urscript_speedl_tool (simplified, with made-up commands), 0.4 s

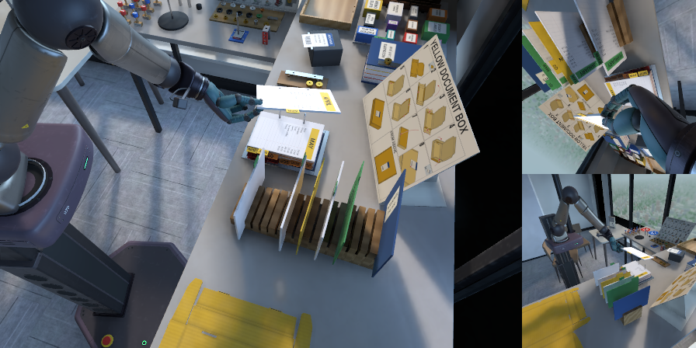R -19 626 605, 99 -4 11, 7 97 -21, 0, tips 14 40 124, 23 53 125, 8 55 124, -9 41 57, -21 38 54. Base. Camera 882, -1 84 54, 100 2 0

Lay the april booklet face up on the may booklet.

speedl(in_tool([-0.116, 0.130, -0.058, 0.04, 0.56, 0.14]), a=5)
rq_move(255)
set_thumb([0.000, 0.000, 0.000])
set_index([0.000, 0.000, 0.000])
set_middle([0.000, 0.000, 0.000])
set_ring([0.000, 0.000, 0.000])
set_little([0.000, 0.000, 0.000])
set_base([0.000, 0.000, 0.000])
